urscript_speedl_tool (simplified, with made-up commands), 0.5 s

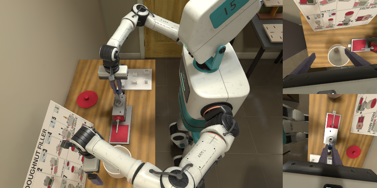R -155 808 628, 1 100 1, -100 1 5, 15. L -200 826 259, 0 100 0, -3 0 100, 128. Base. Camera 1864, -3 80 60, 100 4 0

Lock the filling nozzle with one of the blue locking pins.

right: speedl(in_tool([0.108, -0.014, 0.044, 0.00, 0.00, 0.00]), a=5)
right: rq_move(254)
left: speedl(in_tool([0.000, 0.000, 0.000, 0.00, 0.00, 0.00]), a=5)
left: rq_move(0)
set_base([0.000, 0.000, 0.000])
